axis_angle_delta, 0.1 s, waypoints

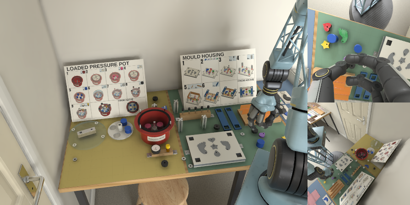R 213 -440 106, -3 10 -99, 64 76 6, 44, tips 0 -35 176, 30 -20 143, 0 33 178, -30 -20 143. Camera 137 536 974, 43 -64 -64, -85 -53 -4

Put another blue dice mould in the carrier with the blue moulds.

position: -1.9 1.2 -3.0; rotation: 0.89 0.37 -0.27 0.1; gripper: 4.4; thumb: 0.0 -0.2 0.0; index: 0.0 0.0 -0.1; middle: 0.0 0.1 0.0; ring: 0.0 0.0 0.0
